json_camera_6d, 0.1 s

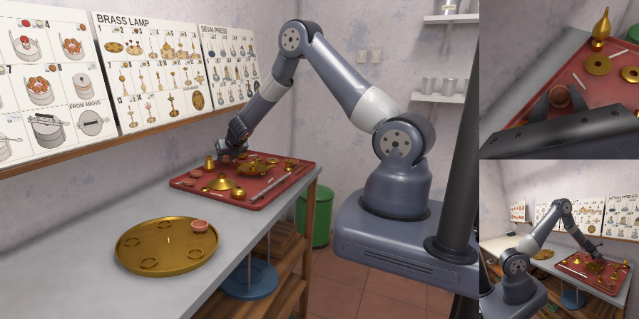R -55 -5 1277, -28 46 84, 92 -12 37, 40. Base. Camera 427, 0 -95 -31
{"arm": {"position": [-0.055, -0.005, 1.277], "rotation": [-0.266, -0.879, 0.394, 0.924, -0.116, 0.366], "gripper": 0.040}, "base": [0.000, 0.000, 0.000]}

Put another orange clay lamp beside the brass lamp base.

{"arm": {"position": [-0.050, -0.026, 1.254], "rotation": [-0.265, -0.880, 0.395, 0.924, -0.114, 0.366], "gripper": 0.036}, "base": [0.000, 0.000, 0.000]}
